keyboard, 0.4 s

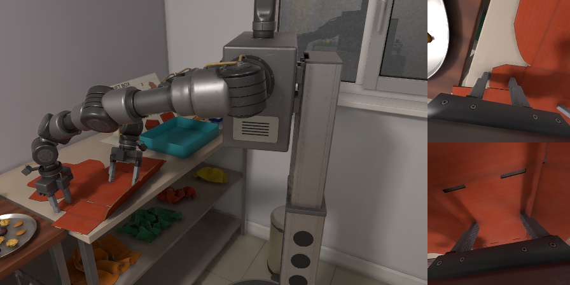R -349 631 1088, -15 90 -41, 94 0 -34, 90. L -515 634 941, 3 100 9, 34 -10 93, 45. Base. Camera 649, 0 40 92, 100 1 0

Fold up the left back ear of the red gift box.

L> d3 r2 w10 x1 B 0 0 0.1
